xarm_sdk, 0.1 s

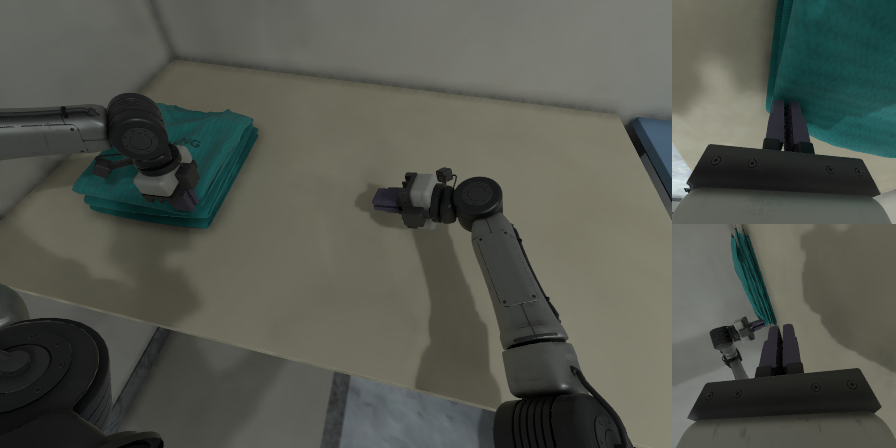R 531 286 61, -37 85 -38, 15 -34 -93, 4. L 238 533 61, 0 0 -100, 76 65 0, 6. Base. Head 49 54. Camera 208 55 518, 38 44 -81, 75 -66 0
right.set_servo_cartesian([530.6, 286.0, 60.5, -112.1, -0.1, 23.4])
right.set_gripper_position(33)
left.set_servo_cartesian([238.2, 533.3, 61.3, -180.0, 0.0, 130.5])
left.set_gripper_position(51)
base.move(0.0, 0.0, 0.0)
head.move(48.8, 54.4)

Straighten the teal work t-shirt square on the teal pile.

right.set_servo_cartesian([530.3, 285.7, 60.4, -112.1, -0.1, 23.4])
right.set_gripper_position(62)
left.set_servo_cartesian([239.4, 530.8, 59.4, -179.9, -0.1, 130.5])
left.set_gripper_position(71)
